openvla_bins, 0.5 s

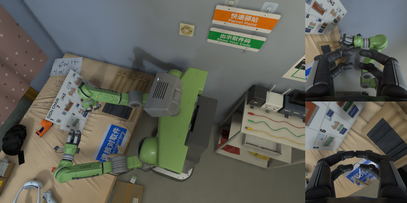R -434 50 1343, -14 42 90, 90 -32 29, 0, tips 18 -9 130, 18 4 130, -18 15 130, -18 -15 130. L -463 178 1142, 10 -86 50, 23 -47 -85, 11, tips 18 14 130, 18 -13 131, -18 -13 130, -18 14 131. Base. Camera 1416, -7 -42 -90

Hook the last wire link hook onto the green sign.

132 112 100 125 140 173 1 128 128 128 128 128 128 128 128 128 128 128 128 163 92 193 132 137 131 22 128 128 128 128 128 128 128 128 128 128 128 128 128 128 128
